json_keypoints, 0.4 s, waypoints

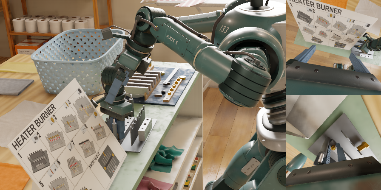R 467 76 38, 0 0 -100, 83 -56 0, 21. L 386 337 315, 47 -3 -88, -7 -100 -1, 110. Base. Camera 88 1441 792, 19 -90 -40, -98 -18 -5
{"right": {"points": [466.5, 75.8, 158.1, 449.8, 87.7, 38.1, 483.5, 64.6, 38.1]}, "left": {"points": [329.8, 339.7, 420.9, 381.6, 271.7, 314.6, 390.6, 401.4, 315.4]}, "base": [0.0, 0.0, 0.000]}

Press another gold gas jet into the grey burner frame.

{"right": {"points": [465.7, 71.2, 184.9, 448.1, 83.9, 65.1, 481.8, 60.9, 64.6]}, "left": {"points": [329.3, 340.2, 420.8, 381.5, 272.0, 314.7, 389.9, 401.8, 315.1]}, "base": [0.5, 0.0, 0.000]}
